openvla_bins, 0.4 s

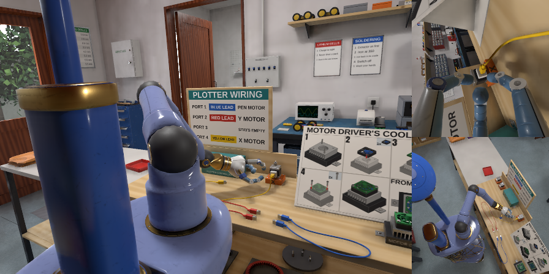R 230 144 1093, 94 23 27, -35 63 70, 28, tips 0 -22 140, 20 11 147, 18 -10 95. Base. Camera 485, -6 -97 -24

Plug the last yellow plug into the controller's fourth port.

122 122 128 135 158 156 50 128 128 128 128 128 128 128 128 128 128 128 128
